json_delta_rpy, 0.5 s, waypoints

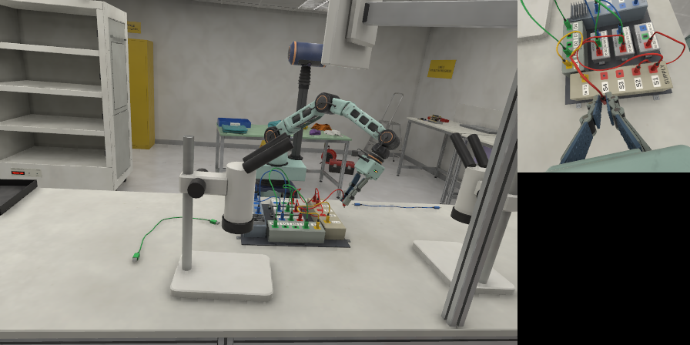R 571 219 130, 7 -49 -87, -99 -15 0, 12. Base. Camera 1754 -259 606, -95 10 -31, 8 99 8

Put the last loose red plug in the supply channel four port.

{"arm": {"position": {"x": 0.9, "y": -64.6, "z": -23.2}, "rotation": {"roll": -12.4, "pitch": -1.8, "yaw": -7.7}, "grip": 0.00}, "base": {"forward": 0.0, "left": -0.2, "turn_left": 0.0}}
